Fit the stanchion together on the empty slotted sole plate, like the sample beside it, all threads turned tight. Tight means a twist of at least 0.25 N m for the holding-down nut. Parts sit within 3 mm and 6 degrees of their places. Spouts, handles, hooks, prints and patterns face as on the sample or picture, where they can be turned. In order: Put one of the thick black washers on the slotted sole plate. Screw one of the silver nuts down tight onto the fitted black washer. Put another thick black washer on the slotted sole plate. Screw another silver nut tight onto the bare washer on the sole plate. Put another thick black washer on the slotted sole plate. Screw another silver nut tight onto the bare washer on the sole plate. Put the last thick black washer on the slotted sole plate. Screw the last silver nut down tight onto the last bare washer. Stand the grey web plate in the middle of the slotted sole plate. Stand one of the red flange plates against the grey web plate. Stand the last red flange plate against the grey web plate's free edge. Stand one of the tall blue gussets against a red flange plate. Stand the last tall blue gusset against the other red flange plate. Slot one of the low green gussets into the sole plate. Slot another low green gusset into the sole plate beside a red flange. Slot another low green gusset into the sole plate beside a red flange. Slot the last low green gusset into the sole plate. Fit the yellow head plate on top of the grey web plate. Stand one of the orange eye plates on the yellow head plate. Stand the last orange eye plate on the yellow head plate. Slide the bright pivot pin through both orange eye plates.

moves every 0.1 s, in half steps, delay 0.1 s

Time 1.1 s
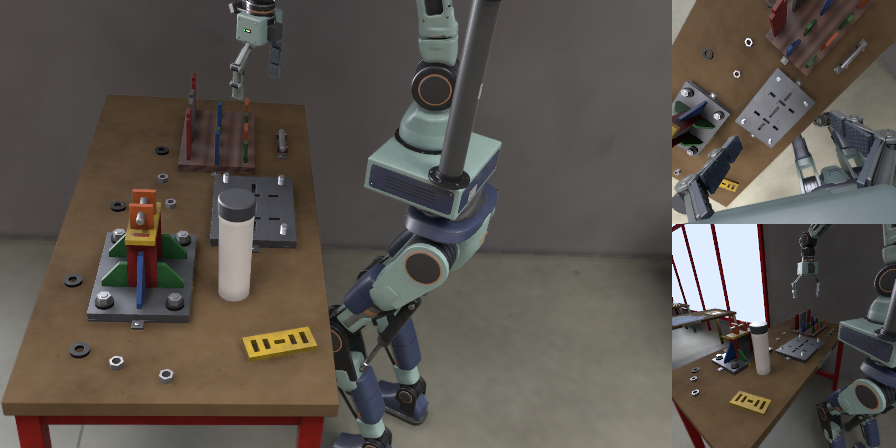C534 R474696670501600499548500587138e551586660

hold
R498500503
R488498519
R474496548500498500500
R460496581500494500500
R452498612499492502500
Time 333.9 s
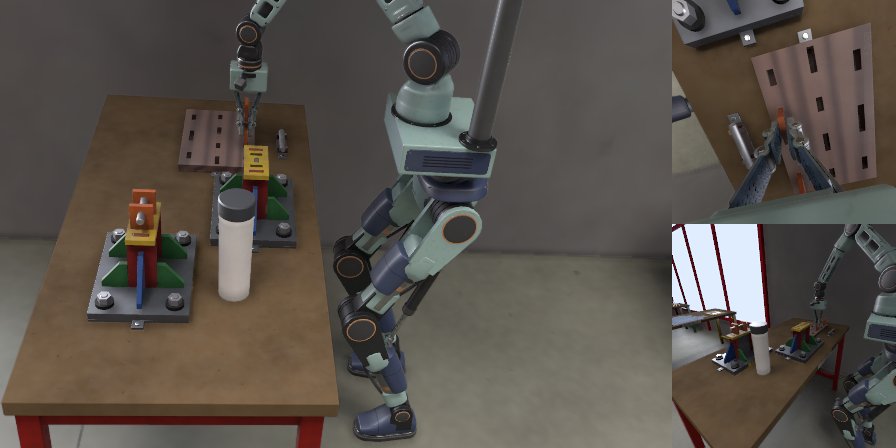C534 R464753729500600500400500492010e515612719

hold
hold
R500480500
R500460496500498500500
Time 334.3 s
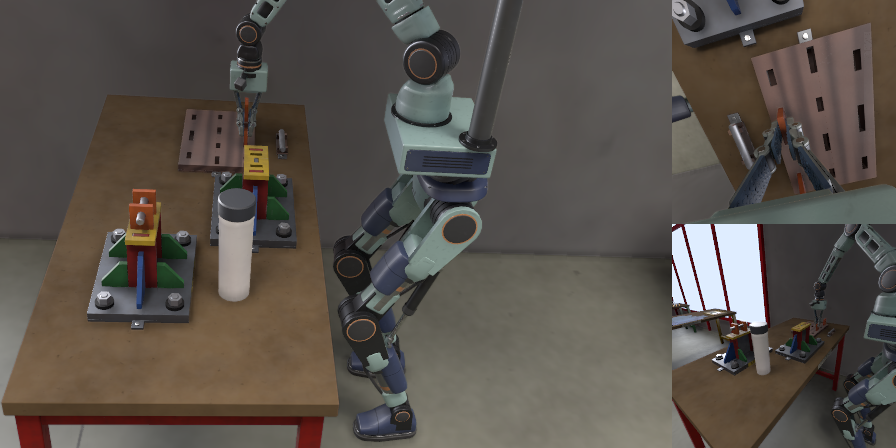C534 R464753728500600500400500492009e515612719

R503444476500492500500
R507436452500484500500
R512432429500474500500
R514430414500462500500
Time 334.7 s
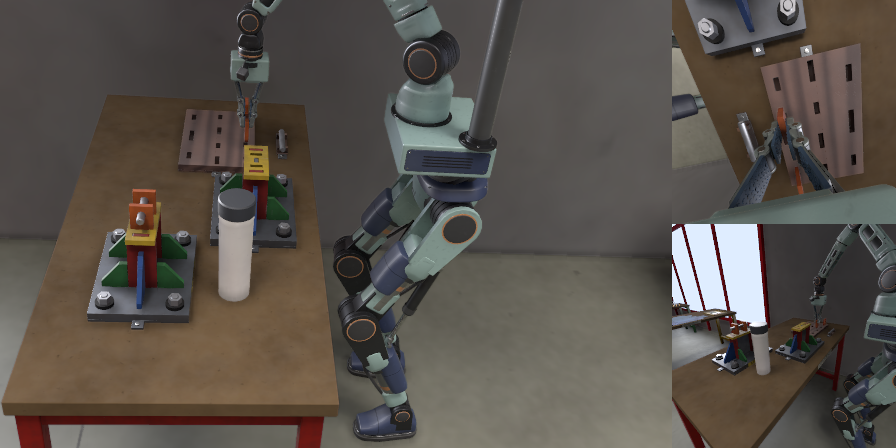C534 R465743723500600500401500486009e521605715

R513434409500452500500
R514434407499444497500
R514436407499440497500
R513438406498438499500
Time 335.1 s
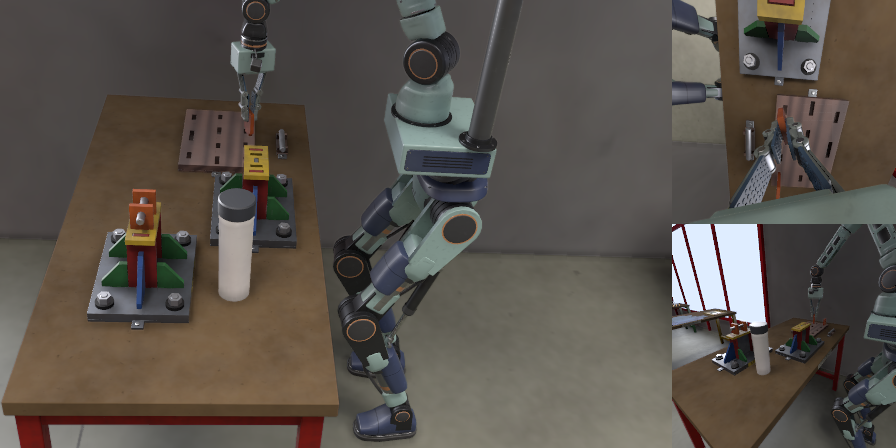C534 R468729704499600501412500453009e530596707

R514442404498438499500
R514448400498434499500
R516460394498430499500
R515472391498428499500
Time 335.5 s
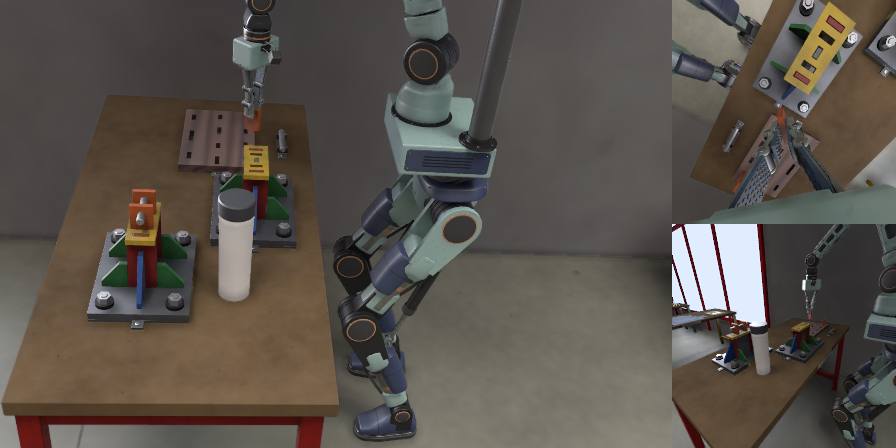C534 R471716684500600500443500418009e538591700

R516486389500432500500
R515498391500440500500
R516506401498452499500
R513510416498464499500
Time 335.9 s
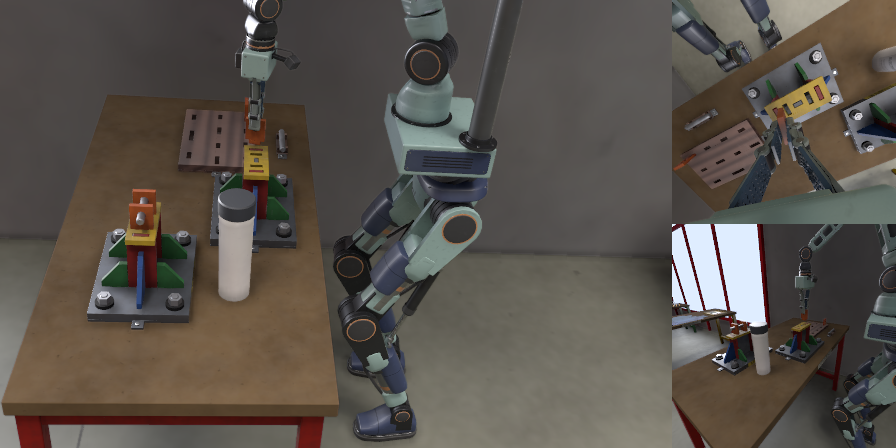C534 R475713660500600501490501401009e537591695

R507514448498480499500
R502514475
R500508493497498501500
hold
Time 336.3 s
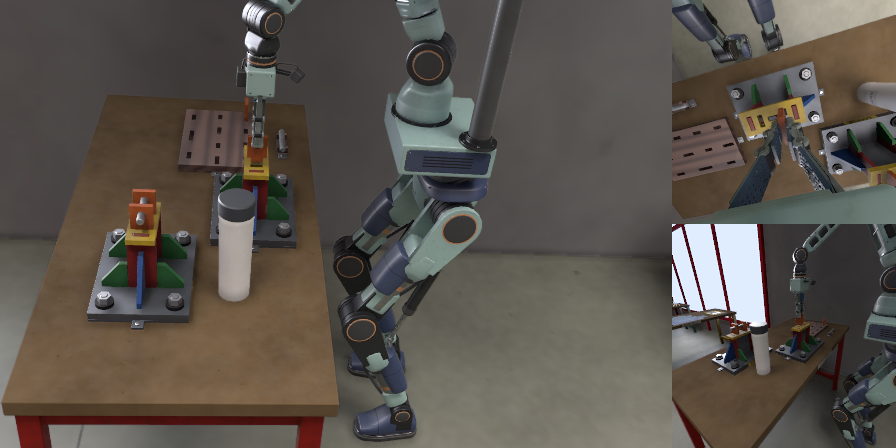C534 R477716648501600500508500400009e531593692

hold
hold
hold
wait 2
R500504500
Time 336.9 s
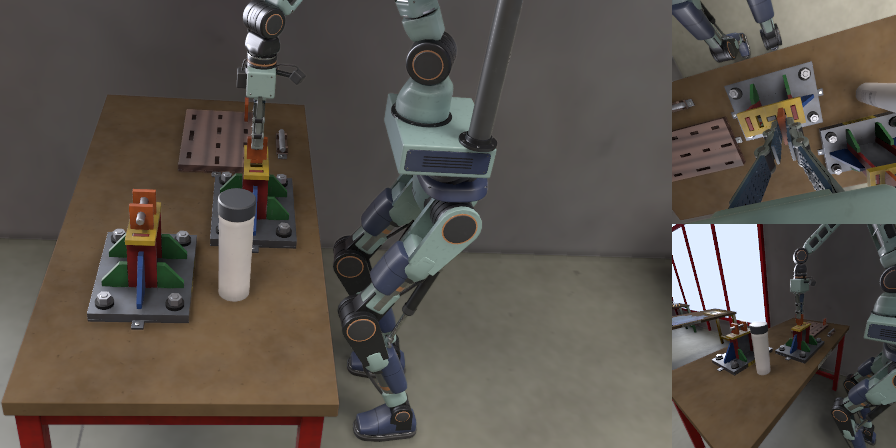C534 R477716648500600500508500400009e531593693

R500508500
R500510500
R500510500
R500514500
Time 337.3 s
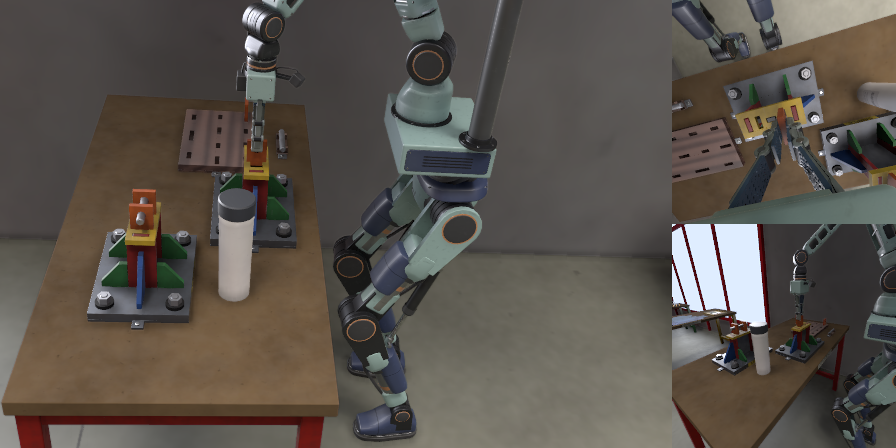C534 R477718648500600500508500400009e530594693

R501518498
R501514498
hold
hold
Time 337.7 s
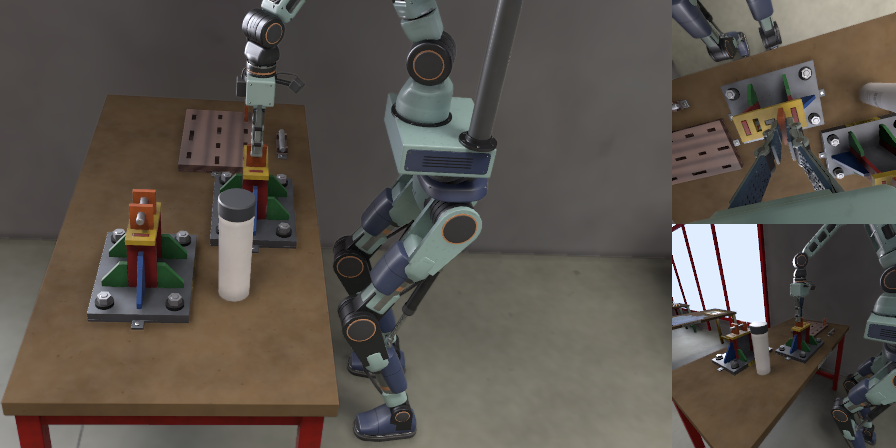C534 R477721647500600500508500400009e528595692

hold
R501502503500500500515
hold
R500502500
hold
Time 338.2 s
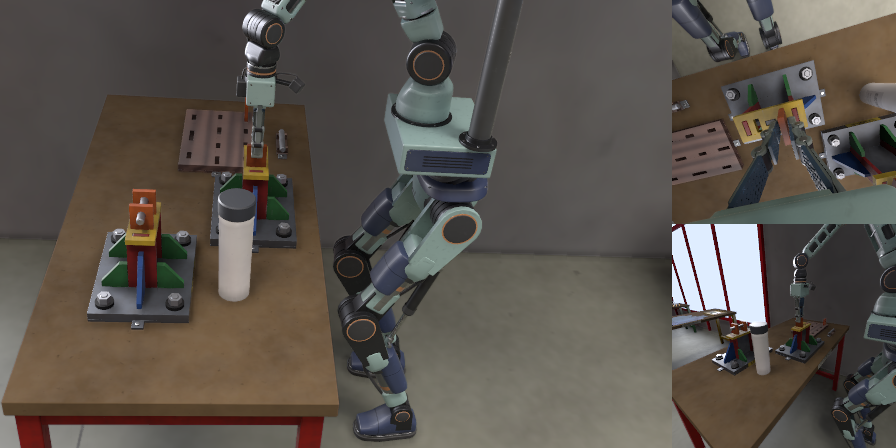C534 R477721648500600499508499400022e528595693

R500488500
R500466500
R501450503500502500500
R500446507
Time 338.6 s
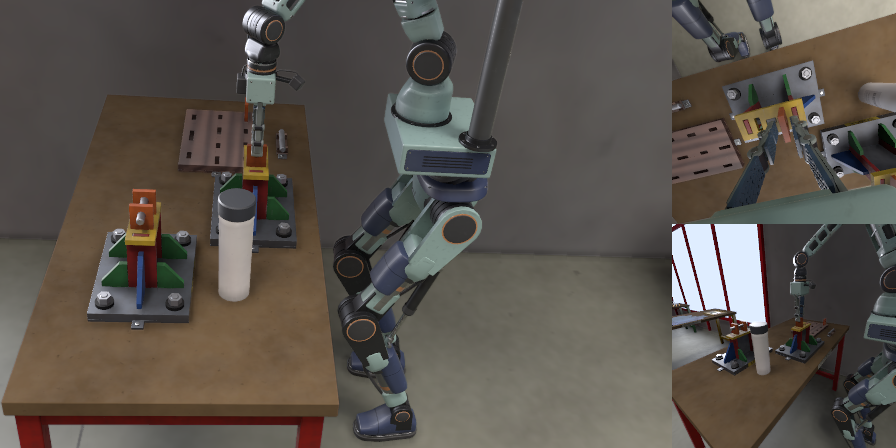C534 R477718648500600499508499400025e530594693

R496460528500508500503
R491480558500520500500
R490502586499530497500
R486518600498536499500
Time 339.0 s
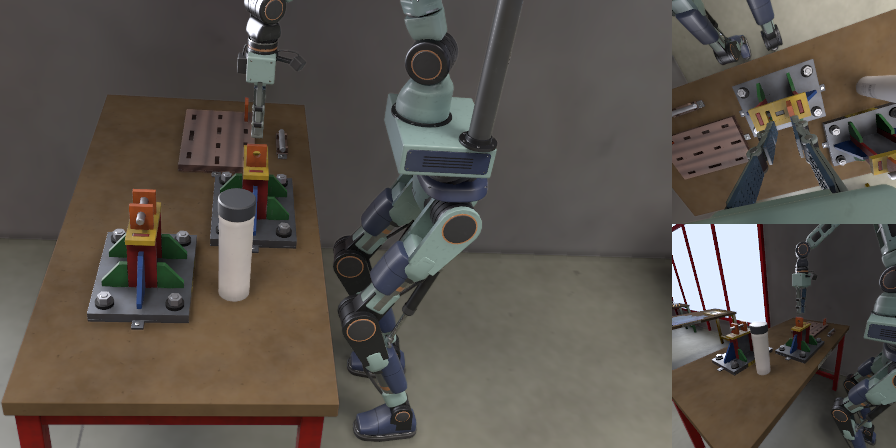C534 R476710654500600500501500400027e537590694

R487526606500540500500
R488528604502544501500
R488528604502546501500
R488530604503548499500
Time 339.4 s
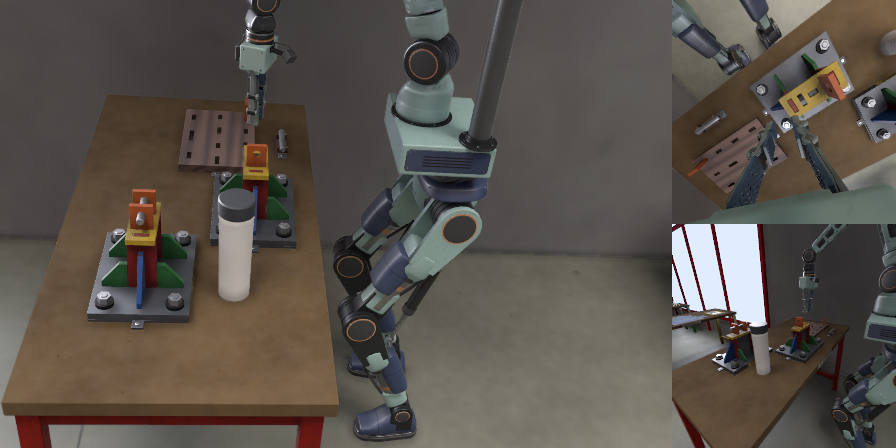C534 R473714676500600499471499404028e539590699

R487530606501548498500
R486530603502546501500
R488530604502546501500
R488530604502546501500
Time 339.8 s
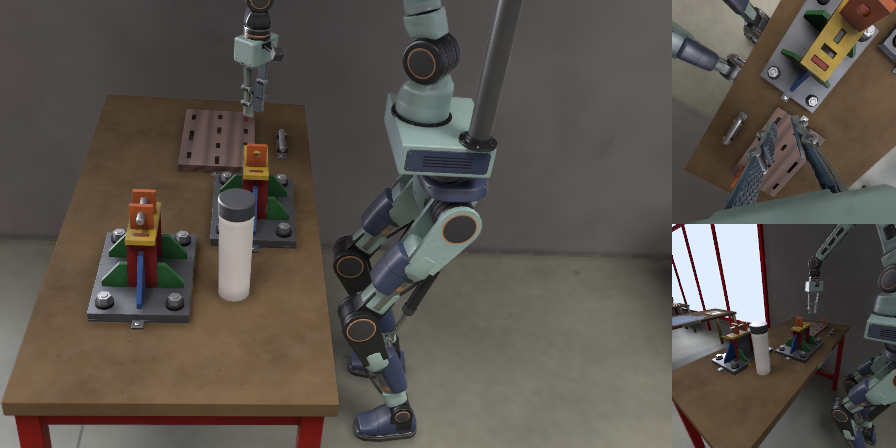C534 R471721698500600499440499420028e536593706

R488530604502544501500
R487530606502544501500
R486528603502544501500
R486530603502542501500
